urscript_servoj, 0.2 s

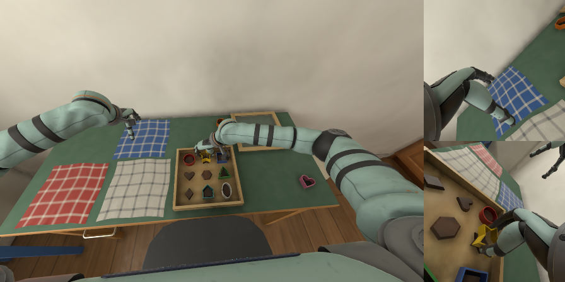R joints 59 37 -73 94 80 -50 8, 439 -5 856, 0 0 -100, 30 95 0, 38, tips 13 10 104, 18 59 105, 3 62 105. L joints 49 67 -45 116 73 -87 84, 501 252 998, 0 0 -100, -100 0 0, 81, tips 13 10 103, 18 -89 104, 3 -90 105. Torso joints 303. Base. Head -5 50. Camera 105 -6 1423, 59 -6 -81, -9 -100 1
servoj([1.0271, 0.6445, -1.2659, 1.6487, 1.4011, -0.8770, 0.1357]) # right
rq_move(134) # right
set_thumb([0.013, 0.010, 0.104]) # right
set_index([0.018, 0.059, 0.105]) # right
set_middle([0.003, 0.062, 0.105]) # right
servoj([0.8575, 1.1686, -0.7916, 2.0238, 1.2728, -1.5158, 1.4641]) # left
rq_move(0) # left
set_thumb([0.013, 0.010, 0.103]) # left
set_index([0.018, -0.089, 0.104]) # left
set_middle([0.003, -0.090, 0.105]) # left
set_torso([0.303])
set_base([0.000, 0.000, 0.0000])
set_head([-0.0877, 0.8716])

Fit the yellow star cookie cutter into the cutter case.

servoj([1.0187, 0.6355, -1.2675, 1.6335, 1.3977, -0.8629, 0.1100]) # right
rq_move(182) # right
set_thumb([0.013, 0.019, 0.104]) # right
set_index([0.018, 0.055, 0.104]) # right
set_middle([0.003, 0.057, 0.104]) # right
set_base([0.000, 0.000, -0.0001])
